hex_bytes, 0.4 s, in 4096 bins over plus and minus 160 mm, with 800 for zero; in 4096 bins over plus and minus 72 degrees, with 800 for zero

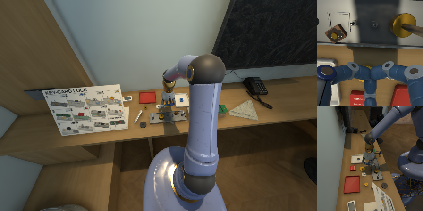R 61 633 515, 1 100 1, -94 1 35, 0, tips 0 -7 134, 7 4 134, -6 4 134. Camera 701, 0 78 63, 100 0 0

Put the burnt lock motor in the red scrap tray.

81576481C81F82A96BF4D8007997FC8538297F67B682F7FA
